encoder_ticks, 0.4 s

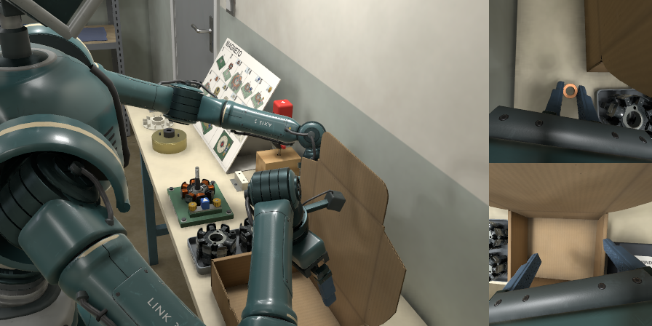R joints 46 50 -53 129 -127 93 49, 417 -178 148, 36 10 -93, 26 -97 0, 110. L joints 65 16 -72 56 -87 73 -72, 554 32 58, -11 -49 -86, -98 22 0, 24. Torso joints 473. Base. Camera 95 -741 720, 30 82 -49, 94 -33 3
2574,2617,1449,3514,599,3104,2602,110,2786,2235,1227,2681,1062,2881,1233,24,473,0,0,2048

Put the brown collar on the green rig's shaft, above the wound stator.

2574,2617,1449,3514,598,3105,2602,110,2769,2456,1221,3054,936,2768,1738,13,473,0,0,2048
